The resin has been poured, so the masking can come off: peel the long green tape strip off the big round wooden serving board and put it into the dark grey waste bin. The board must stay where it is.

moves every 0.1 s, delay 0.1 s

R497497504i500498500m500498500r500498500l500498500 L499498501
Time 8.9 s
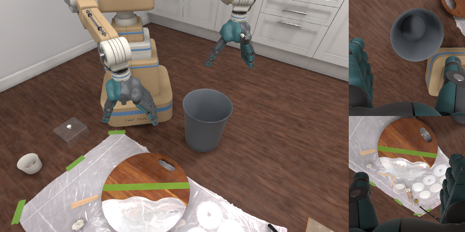C546 R458636384500600500599500514156t500404681i543593684m514593684r486593684l457593684e415550453 L564616454500600500401500485156t500597680i543407683m514407683r486407683l457407683e566565535

Rt500493495i500500499m500500499r500500499l500500499
Rt500507502i500499499m500499499r500499499l500499499
Rt500525509i500498500m500498500r500498500l500498500
Rt500525508
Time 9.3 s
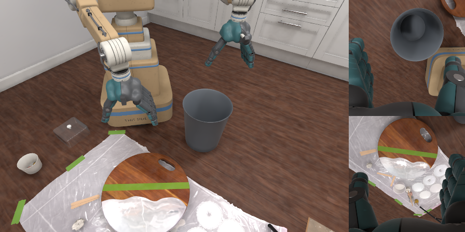C546 R458636384500600501599500514156t500409682i543591683m514591683r486591683l457591683e415549453 L564616454500600500401500485156t500597680i543407683m514407683r486407683l457407683e566565535

Rt500526507
Rt500526505i500499500m500499500r500499500l500499500
Rt500526503
Rt500526502
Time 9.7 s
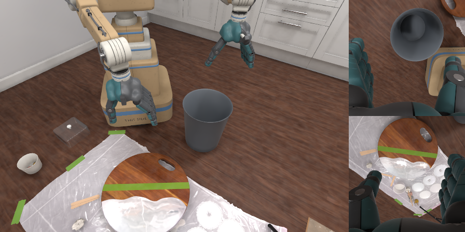C546 R458636384500600501599500514130t500434689i543590683m514590683r486590683l457590683e415549453 L564616454500600500401500485156t500597680i543407683m514407683r486407683l457407683e566565535

Rt500526500
Rt500526498
Rt500521497
Rt500517496
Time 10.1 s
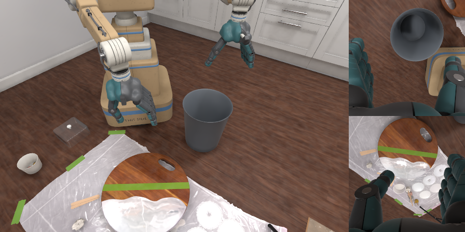C546 R458636384500600501599500514102t500462689i543589683m514589683r486589683l457589683e415549453 L564616454500600500401500485156t500597680i543407683m514407683r486407683l457407683e566565535

Rt500514496
Rt500512495
Rt500510495
Rt500509495 L499498500
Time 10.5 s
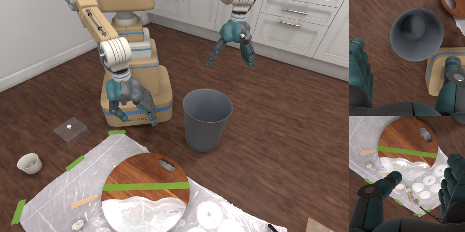C546 R458636384500600501599500514086t500477685i543589683m514589683r486589683l457589683e415549453 L564616454500600500401500485156t500597680i543407683m514407683r486407683l457407683e566565535

Rt500507496 L498499498498500500500
L497501494496499501500
L496502491495498501500
L494503488494498502500
